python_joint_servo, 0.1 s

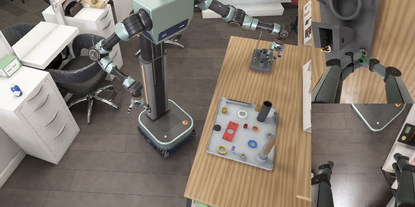R joints -49 31 119 22 -68 -34, 160 -338 816, 0 0 -100, 64 77 0, 126, tips 0 -75 146, 12 74 147, -12 74 147. L joints 36 43 39 -148 87 3, 473 632 932, -6 -1 -100, 82 57 -6, 2, tips 0 10 145, 12 -10 146, -12 -9 146. Torso joints 850. Base. Camera 1092 -826 2129, -53 36 -77, 62 79 -6
right.servo_j([-0.848, 0.549, 2.082, 0.380, -1.183, -0.595])
right.gripper.move(0.126)
right.move_thumb(0.000, -0.075, 0.146)
right.move_index(0.012, 0.074, 0.147)
right.move_middle(-0.012, 0.074, 0.147)
left.servo_j([0.622, 0.742, 0.674, -2.583, 1.524, 0.049])
left.gripper.move(0.002)
left.move_thumb(0.000, 0.010, 0.145)
left.move_index(0.012, -0.010, 0.146)
left.move_middle(-0.012, -0.009, 0.146)
torso.move(0.850)
base.move(0.000, 0.000, 0.000)

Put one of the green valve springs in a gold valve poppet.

right.servo_j([-0.849, 0.549, 2.082, 0.380, -1.182, -0.594])
left.servo_j([0.626, 0.736, 0.653, -2.589, 1.506, 0.042])
left.gripper.move(0.000)
left.move_thumb(0.000, 0.002, 0.141)
left.move_index(0.012, -0.001, 0.142)
left.move_middle(-0.012, -0.005, 0.144)
